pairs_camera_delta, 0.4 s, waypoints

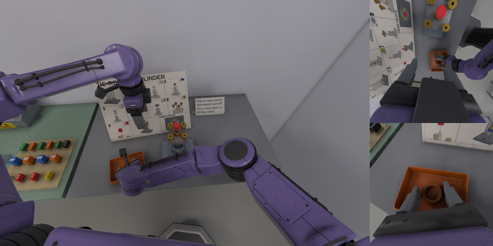R -255 193 692, -43 3 90, 79 -48 39, 59. L -151 -21 548, 0 62 78, 9 78 -62, 70. Base. Head 6 51. Camera 685, 0 -62 -78

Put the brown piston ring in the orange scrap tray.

R: position x=+0 y=-37 z=-46 rotation rx=-0.1 ry=+0.2 rz=+0.4 | L: position x=+0 y=+0 z=+0 rotation rx=-0.1 ry=-0.3 rz=+0.1 | base forward=+0 left=+0 turn_left=-0.1
